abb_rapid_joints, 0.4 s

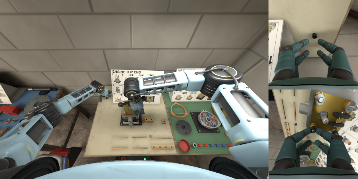R joints 87 17 -102 107 -99 88 -101, 373 -26 1021, 4 -17 -99, 98 22 0, 11, tips 19 -13 131, 19 14 132, -19 12 131, -19 -13 130. L joints 50 33 -71 60 -127 52 118, 604 256 845, 34 -2 -94, 6 100 0, 22, tips 19 19 131, 19 -19 131, -19 -19 131, -19 19 131. Torso joints 833. Base. Head 0 52. Camera 130 1 1526, 62 0 -79, 0 -100 0
T_ROB_R: MoveAbsJ [87.0,16.6,-101.8,107.0,-98.6,88.4,-101.0], vmax, fine, tool0;
T_ROB_R: g_MoveTo 10.6;
T_ROB_R: Set_thumb [18.9,-13.1,131.3];
T_ROB_R: Set_index [18.6,13.6,131.5];
T_ROB_R: Set_middle [-18.6,12.1,130.6];
T_ROB_R: Set_ring [-18.6,-12.7,130.4];
T_ROB_L: MoveAbsJ [50.1,32.6,-71.5,59.6,-126.8,51.7,117.7], vmax, fine, tool0;
T_ROB_L: g_MoveTo 21.6;
T_ROB_L: Set_thumb [18.5,18.8,131.0];
T_ROB_L: Set_index [18.6,-19.0,131.2];
T_ROB_L: Set_middle [-18.6,-19.2,131.1];
T_ROB_L: Set_ring [-18.6,18.8,131.1];
Set_torso [832.9];
Set_base [0.0,0.0,0.0];
Set_head [-0.1,51.6];

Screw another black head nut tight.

T_ROB_R: MoveAbsJ [84.2,17.0,-99.1,104.7,-94.8,90.2,-69.5], vmax, fine, tool0;
T_ROB_R: g_MoveTo 0.0;
T_ROB_R: Set_thumb [18.8,-1.6,126.1];
T_ROB_R: Set_index [18.6,-4.8,123.5];
T_ROB_R: Set_middle [-18.6,-4.1,124.0];
T_ROB_R: Set_ring [-18.6,2.5,124.0];
T_ROB_L: g_MoveTo 22.1;
T_ROB_L: Set_index [18.6,-18.8,131.2];
T_ROB_L: Set_middle [-18.6,-19.1,131.2];
T_ROB_L: Set_ring [-18.6,18.7,131.1];
Set_base [0.1,0.0,0.0];
